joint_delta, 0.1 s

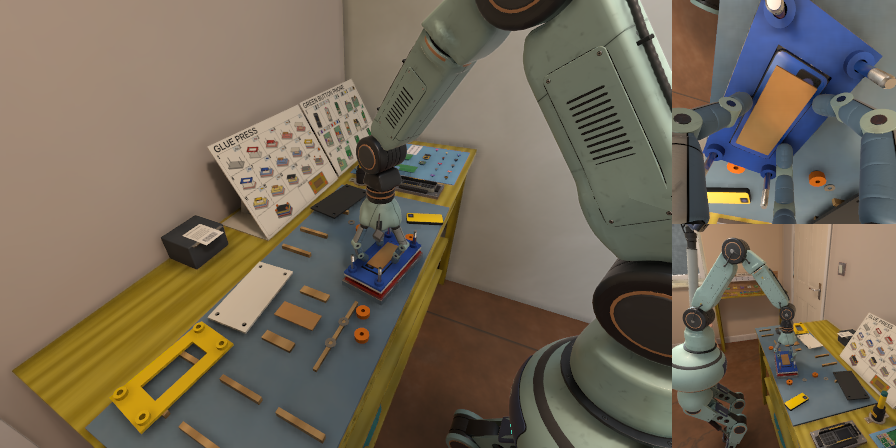R joints 21 22 116 4 35 -15, 382 -160 73, -2 -1 -100, 99 -16 -1, 61, tips 0 -41 147, 32 19 147, -32 19 147. Torso joints 243. Base. Camera 160 396 575, 43 -70 -58, -87 -49 -5

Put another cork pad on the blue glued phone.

R500500500500500500503t500501499i502502500m497501500 B500500500
